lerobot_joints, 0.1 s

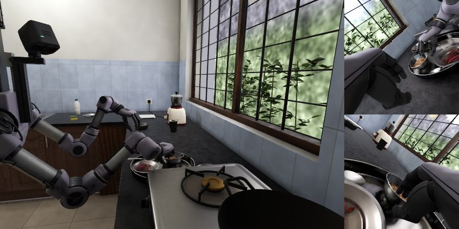R joints 35 0 95 35 -73 -30, 679 -146 42, 38 29 -88, 69 54 48, 26, tips 15 27 124, 22 67 125, 5 67 125, -11 40 66, -27 38 60. L joints 42 -5 111 36 -103 -21, 594 112 153, 25 -28 -93, -62 69 -38, 29, tips 15 -25 124, 22 -69 125, 5 -69 125, -13 -69 121, -33 -70 110. Torso joints 304. Base. Camera 274 -980 454, 46 87 -19, 88 -47 1
{"right_j1.pos": 34.6, "right_j2.pos": -0.4, "right_j3.pos": 94.6, "right_j4.pos": 35.3, "right_j5.pos": -72.7, "right_j6.pos": -29.7, "right_grip.pos": 27, "right_thumb_x.pos": 14.7, "right_thumb_y.pos": 26.6, "right_thumb_z.pos": 124.3, "right_index_x.pos": 22.3, "right_index_y.pos": 67.0, "right_index_z.pos": 125.5, "right_middle_x.pos": 5.0, "right_middle_y.pos": 67.4, "right_middle_z.pos": 125.1, "right_ring_x.pos": -11.3, "right_ring_y.pos": 40.0, "right_ring_z.pos": 66.2, "right_little_x.pos": -27.0, "right_little_y.pos": 37.6, "right_little_z.pos": 60.2, "left_j1.pos": 42.0, "left_j2.pos": -4.8, "left_j3.pos": 111.5, "left_j4.pos": 36.2, "left_j5.pos": -103.0, "left_j6.pos": -21.4, "left_grip.pos": 30, "left_thumb_x.pos": 15.0, "left_thumb_y.pos": -25.1, "left_thumb_z.pos": 124.2, "left_index_x.pos": 22.5, "left_index_y.pos": -69.2, "left_index_z.pos": 125.3, "left_middle_x.pos": 5.0, "left_middle_y.pos": -69.1, "left_middle_z.pos": 125.2, "left_ring_x.pos": -12.8, "left_ring_y.pos": -69.4, "left_ring_z.pos": 121.4, "left_little_x.pos": -32.8, "left_little_y.pos": -69.6, "left_little_z.pos": 109.5, "t1.pos": 303.8, "forward.pos": 0.0, "left.pos": 0.0, "turn_left.pos": 0.0}

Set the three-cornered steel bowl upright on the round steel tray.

{"right_j1.pos": 34.3, "right_j2.pos": -0.9, "right_j3.pos": 93.0, "right_j4.pos": 35.1, "right_j5.pos": -71.2, "right_j6.pos": -30.9, "right_grip.pos": 27, "right_thumb_x.pos": 14.7, "right_thumb_y.pos": 26.2, "right_thumb_z.pos": 124.4, "right_index_x.pos": 22.3, "right_index_y.pos": 66.9, "right_index_z.pos": 125.5, "right_middle_x.pos": 5.0, "right_middle_y.pos": 67.6, "right_middle_z.pos": 125.2, "right_ring_x.pos": -11.3, "right_ring_y.pos": 40.2, "right_ring_z.pos": 66.7, "right_little_x.pos": -27.0, "right_little_y.pos": 37.6, "right_little_z.pos": 59.2, "left_j1.pos": 42.0, "left_j2.pos": -4.8, "left_j3.pos": 111.5, "left_j4.pos": 36.2, "left_j5.pos": -103.0, "left_j6.pos": -21.4, "left_grip.pos": 30, "left_thumb_x.pos": 15.1, "left_thumb_y.pos": -25.2, "left_thumb_z.pos": 124.3, "left_index_x.pos": 22.7, "left_index_y.pos": -69.6, "left_index_z.pos": 125.4, "left_middle_x.pos": 5.0, "left_middle_y.pos": -69.6, "left_middle_z.pos": 125.2, "left_ring_x.pos": -13.0, "left_ring_y.pos": -70.0, "left_ring_z.pos": 121.4, "left_little_x.pos": -33.0, "left_little_y.pos": -70.2, "left_little_z.pos": 109.3, "t1.pos": 303.8, "forward.pos": 0.2, "left.pos": 0.1, "turn_left.pos": 0.0}
